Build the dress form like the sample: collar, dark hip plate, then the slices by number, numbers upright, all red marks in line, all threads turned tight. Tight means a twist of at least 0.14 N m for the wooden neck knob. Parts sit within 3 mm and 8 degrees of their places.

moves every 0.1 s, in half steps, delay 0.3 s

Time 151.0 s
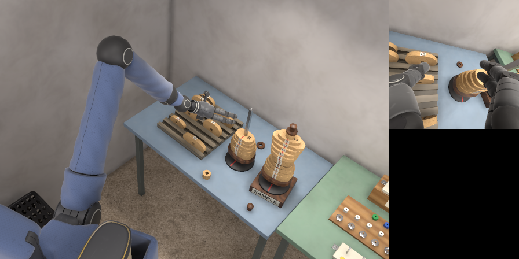C546 R559853614575558532558465427114t500431677i515568678m485567678e450714537

R500510610494510536500
R497514606494506538500
R496518604492504538500
R493524594491500533500
R490526582493496529500
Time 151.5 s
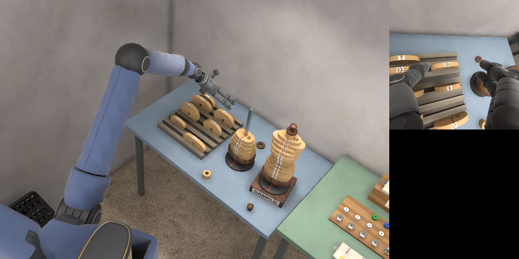C546 R559856644556582516557477421114t500431677i515568678m485567678e465726543

R488524570494494528500
R485526561494488528500
R481532555494484526500
R480530541494484521500
R479524526494486515500
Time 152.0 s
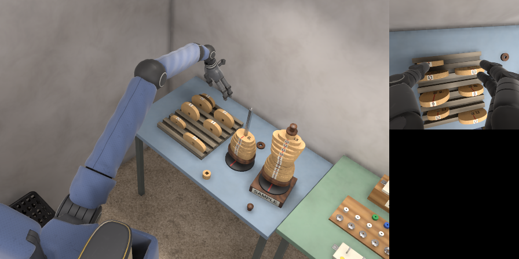C546 R556863668528596508562488422114t500431677i515568678m485567678e478752555

R483518517496488511500
R484516513496488511500
R485516511496488509500
R487514506497492507500
R490508498498494506500
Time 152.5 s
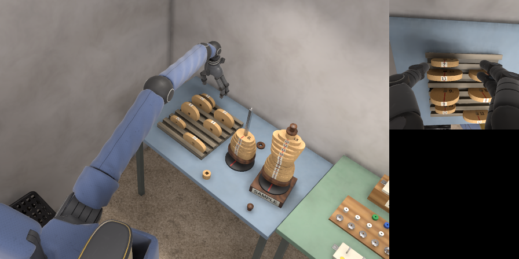C546 R551871679510599504573496432114t500431677i515568678m485567678e484776562

R487506495499494504500
R488506493499494504500
R488508491499494504500
R484508492499494504500e503566508
R481506488499494502500
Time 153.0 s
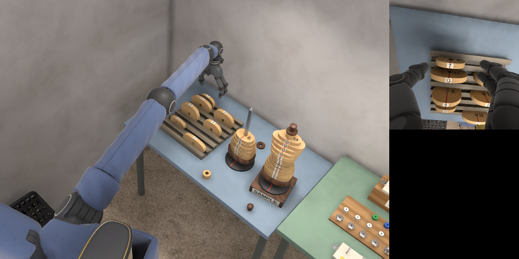C546 R548874683503600502578499438114t500431677i515568678m485567678e486794565

Re499530504
R493494484500500500500
hold
R492498486
hold
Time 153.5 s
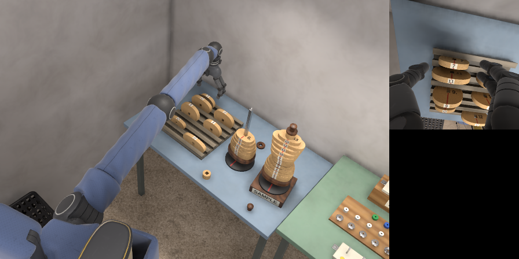C546 R546877684500600500581500442114t500431677i515568678m485567678e487803566

hold
hold
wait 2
R492500486e499522504
R492512486e499534504
R491530486e499546502
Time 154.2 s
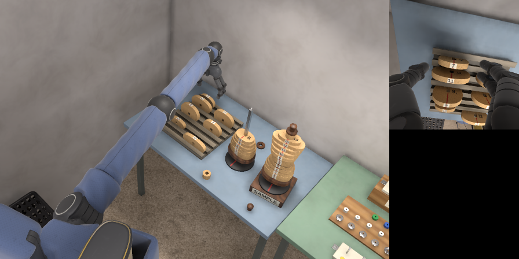C546 R546876684500600500581500442114t500431677i515568678m485567678e487804566

R492542486e500552500
R492550486e500556500
R492552486e500556500
R492548486e500554500
R492540486e500552500
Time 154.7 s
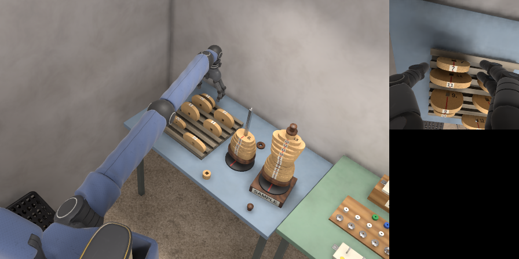C546 R546883684500600500581500442114t500431677i515568678m485567678e487812566

R492526486e500548500
hold
hold
hold
hold
